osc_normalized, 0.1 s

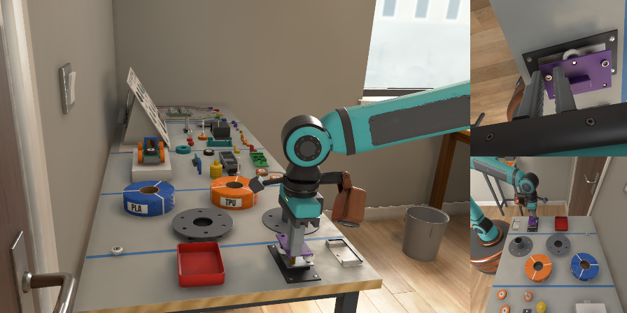R 611 -83 60, 0 0 -100, 8 -100 0, 14. Base. Camera 818 615 494, -11 -94 -32, -99 10 4

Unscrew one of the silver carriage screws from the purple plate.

[0.001, 0.001, 0.003, 0.000, 0.001, 0.165, 0.75, 0.000, 0.000, 0.000]
